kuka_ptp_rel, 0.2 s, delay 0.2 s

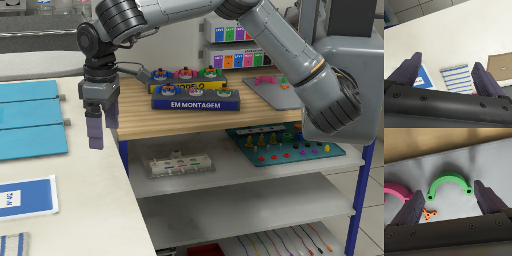R joints -4 107 -69 46 -31 58 -48, 90 -901 57, 0 0 -100, -89 -45 0, 92. L joints 138 -6 126 78 74 53 -153, 528 414 305, 0 0 -100, 0 100 0, 94. Torso joints 379. Base. Camera 190 1344 770, 14 -90 -42, -99 -17 2

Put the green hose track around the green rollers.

R: PTP_REL {A1 -2.13, A2 -1.49, A3 1.75, A4 -0.85, A5 1.18, A6 -0.57, A7 0.86}
L: PTP_REL {A1 0.00, A2 0.06, A3 0.09, A4 -0.14, A5 0.00, A6 0.04, A7 0.11}
